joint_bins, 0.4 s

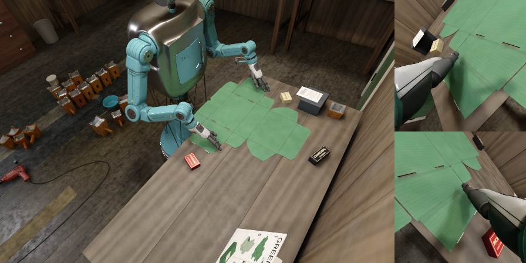R joints 1 26 -5 123 22 -84 9, 391 -265 804, -15 -3 -99, 97 17 -16, 29, tips 55 104 74, 26 142 99, 4 155 100. L joints 2 13 2 122 17 -88 -4, 396 263 803, -16 3 -99, -97 18 16, 31, tips 56 -104 74, 26 -143 98, 4 -156 99. Torso joints 310. Base. Camera 876 -799 1804, -43 45 -79, 79 60 -9

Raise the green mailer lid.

102 131 135 151 126 131 132 74 128 128 128 128 129 127 129 127 129 95 129 135 158 130 131 129 76 128 128 128 128 128 127 128 129 128 128 128 128 128
